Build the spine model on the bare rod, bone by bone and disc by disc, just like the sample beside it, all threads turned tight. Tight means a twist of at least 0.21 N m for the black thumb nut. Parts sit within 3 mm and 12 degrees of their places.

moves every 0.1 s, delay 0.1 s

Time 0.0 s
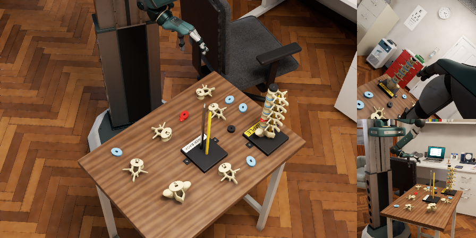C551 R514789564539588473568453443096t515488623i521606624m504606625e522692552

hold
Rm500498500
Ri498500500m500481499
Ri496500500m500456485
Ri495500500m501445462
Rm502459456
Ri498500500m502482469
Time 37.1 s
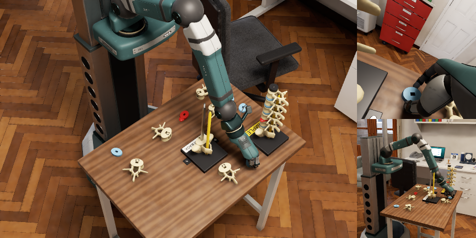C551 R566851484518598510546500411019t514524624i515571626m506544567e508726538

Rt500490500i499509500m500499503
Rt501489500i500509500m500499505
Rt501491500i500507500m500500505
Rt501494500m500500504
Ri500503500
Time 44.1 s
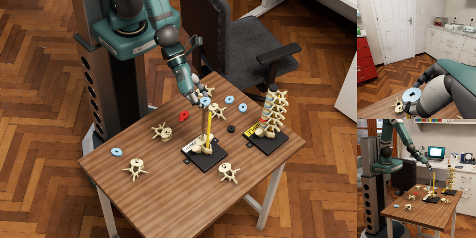C551 R521783497562578489483500401021t516521624i515571625m506544567e462677581

R500503500
hold
hold
hold
R499502500
R499505500
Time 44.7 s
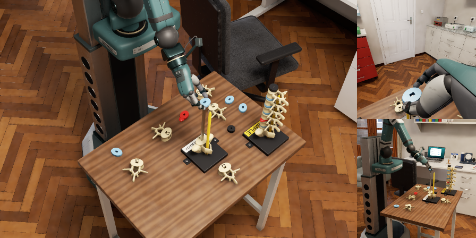C551 R521784497562578489483500401021t516521624i515571625m506544567e463677580

R500508500
R500511500
R500514500
R500516500
R500521500
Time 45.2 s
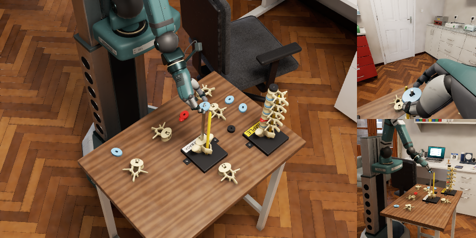C551 R521789497562578489483500401021t516521624i515571625m506544567e465678576

R500527500
R500532500
R499535500
R499536500
R499535500
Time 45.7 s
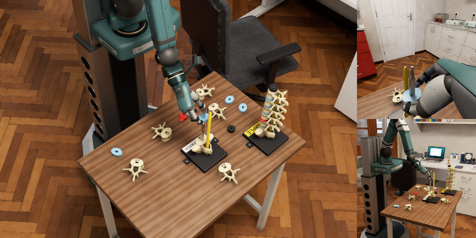C551 R521805497561578489483500401021t516521624i515571625m506544567e473684562

R500535500
R500535500
R499535500
R499534500
R499529500
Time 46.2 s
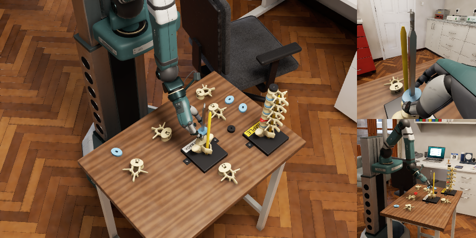C551 R521826497561578489483500401021t516521624i515571625m506544567e484700543

R499523500
R499514500
R500507500
R500503500
hold
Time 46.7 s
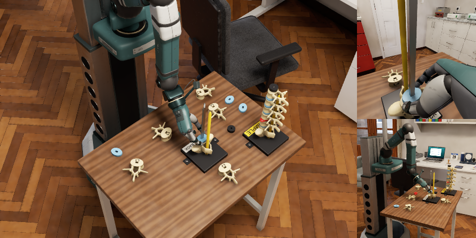C551 R521833497562578489483500401021t516521624i515571625m506544567e487706538

hold
hold
Rt500502500i500498500
Rt500501500i500499500
Rt500498500i500502500
Rt500496500i500504500
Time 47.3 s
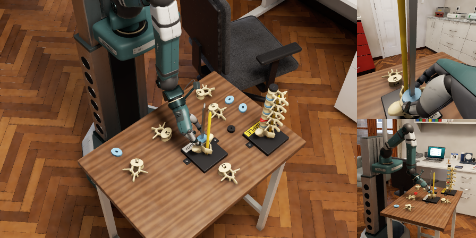C551 R521833497561578489483500401022t516521624i515572625m506544567e487706537

Rt500494500i500506500m500500502
Rt500496500m500500504
Rm500500505
Rt499500500m500500504
Rm500500503
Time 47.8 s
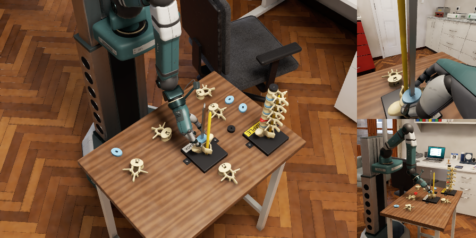C551 R521833497561578489483500401030t516516624i515578625m506544571e487706537

hold
hold
R497496501500501500500
R493491502500502499500
R486483503501503499500
R480479506502505499500
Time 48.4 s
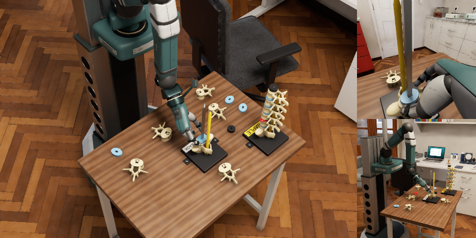C551 R519830497562578488481500402030t515516624i515578625m506544574e486705538

R480481512507507498500
R487488519514509497500
R500499526522511495500
R511508532528514495500
R517511535531516497500
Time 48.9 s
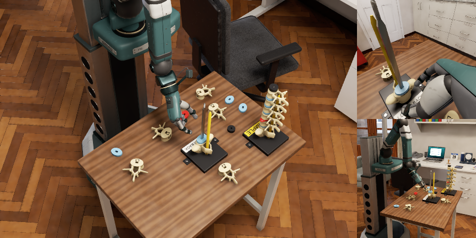C551 R513825507565576497466526409030t515516624i515578625m506544574e479693548

R518509536531517500500
R513502533528520501500
R505494527524523502500
R489494518519527503500
R472501510516530503500
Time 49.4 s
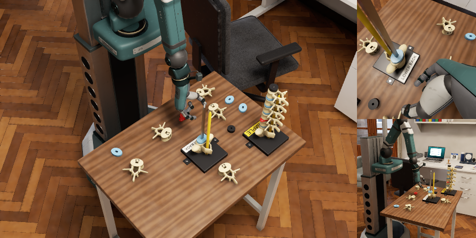C551 R519826524567573509439562450030t515516624i515578625m506544574e482688559

R457513505514533503500
R449521502512534504500
R448525501511534504500
R452523501510531503500
R463518500507524503500
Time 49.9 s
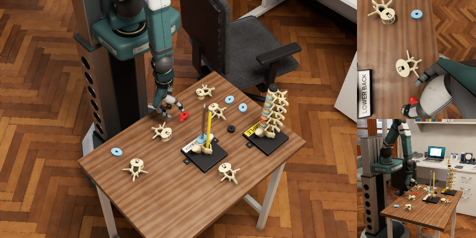C551 R495835525562578487423563509030t515516624i515578625m506544574e477690553

R475512500505517502500
R488506500502509501500
hold
hold
hold
R500501499t500512500i500488500
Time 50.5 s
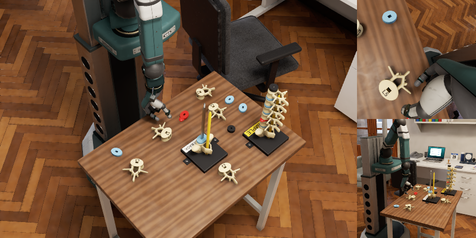C551 R486839525556580479425560529030t515516624i515578625m506544574e474693546

R500502499
R501503500t500512500i500488500
R501503500t500504499i500495499
R501504500t500503500i500497500
R500504499t501504499i501494499
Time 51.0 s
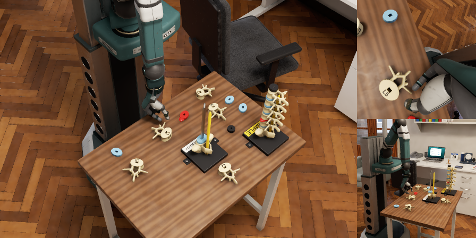C551 R486840525556580479425560528011t515528624i515565625m506544574e474694545

R500506499t501511497i502488497m500500497
R500509500t500502499i500497499m500499500
R500512500t500497501i499505501m500500501
R500513500
R500511500500501500500
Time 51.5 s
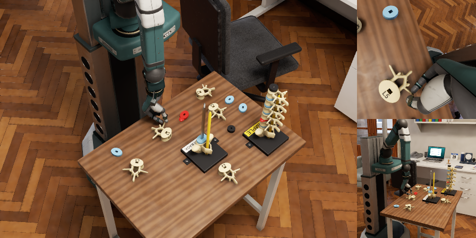C551 R486845525556580479425560528003t516533623i516559624m506543574e476698541

R500507500t500499500
R500503500
hold
hold
Rt499504500i500496500
hold
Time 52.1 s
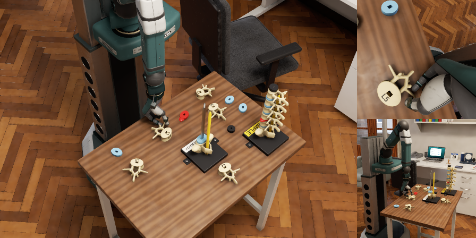C551 R486848525556580478426560529008t516530624i515563625m506544574e477701538

Ri501495500
Rt500504500i500495500
Ri500495500
Rt500503500i500495500
Rt500503500i501495500
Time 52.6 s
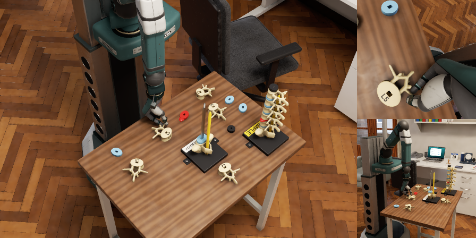C551 R486848525556580478426560529000t515536624i516556626m506544574e477701538

Rt500504500i501495499
Rt500501500i500497499
Rt501505498i501494498m500500498
R500500500500499500500t501506498m500500497
R499500498500496500500t501507498i501494498m500500497
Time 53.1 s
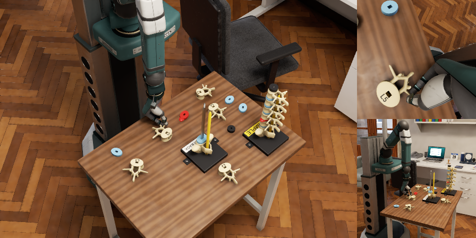C551 R486848525556580479425560529000t515537624i517552625m506544573e477701538

R498500496500491500500i501494498m500500497
R497500493500484500500m500500497
R495500489500478500500m500500497
R495500486500474500500m500500497
R495500485500472500500
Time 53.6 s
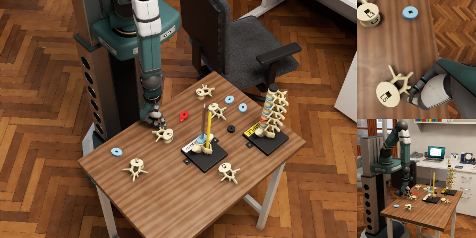C551 R485848522560580494420560508000t515538624i517552625m506544569e474701537

R495500484500470500500m500500497
R495500482500469500500
R496500481500469500500
R497500480500468500500
R498500479500467500500
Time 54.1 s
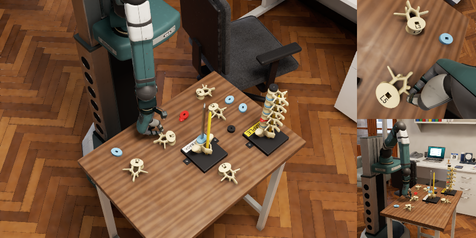C551 R482848514554580527428560465000t515538624i517552625m506544565e469703534

R499500477499467500500
R500500476499466500500
R501500475500465500500
R503500474500464500500
R504500474500464500500
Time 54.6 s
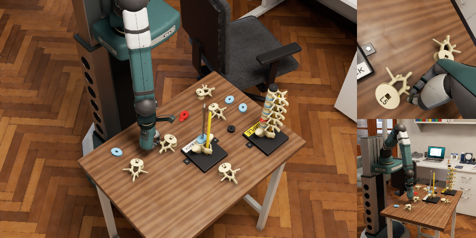C551 R481848502528580554463560429000t515538624i517552625m506544565e467706530

R506500474500463500500
R508500474500462500500
R510500474499462500500
R511501475499462500500
R512501477500463500500
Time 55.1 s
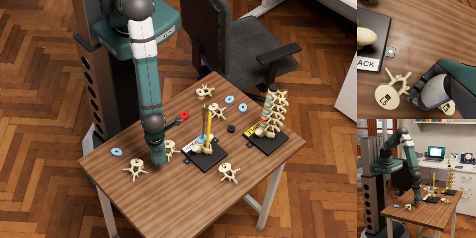C551 R484848487483580558522560423000t515538624i517551625m506544565e472715525

R511500479500466500500
R509500485500474500500i500496499m500501499
R506500491500483500500
R503500495500492500500i501495498
Rt500505499i501494498
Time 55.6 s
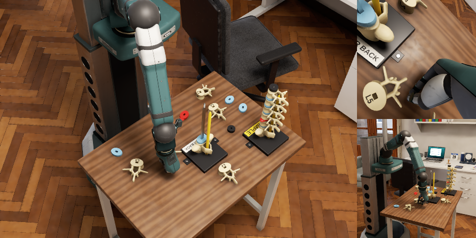C551 R488848479461580547551561439000t515539624i517550625m506545564e475719523

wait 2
Rt501503499i501497499
Rt501500500i500501500m500499503
Rt500494500i499509501m500499506
Rt500492500i498513500m500500506
Rt500492500m500500506
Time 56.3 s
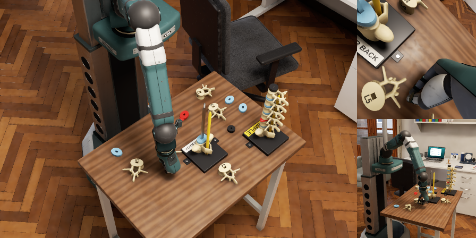C551 R488848479461580547551561439000t515538624i517552626m506544567e475719523

Rm500499504
Rm500499503
hold
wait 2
R500495501
R500490501499501500500
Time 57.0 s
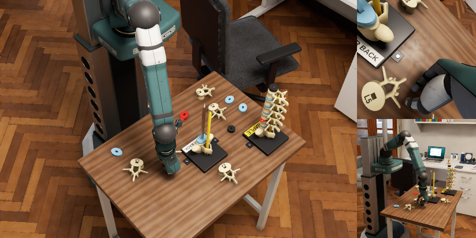C551 R488848479461580547551561439008t515530624i515563625m506543574e475719523

R499485502497505499500
R499484504494511498500
R498487506489521496500
R498491508485529493500
R497495510483535489500
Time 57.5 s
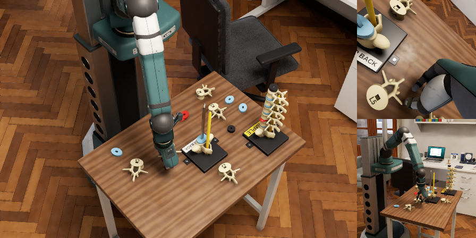C551 R488842481472585545542553426008t515530624i515563625m506543574e473711528

R497497512483536486500
R497499513483536484500
R498499513483535481500
R498500514483534479500
R498501514484532477500
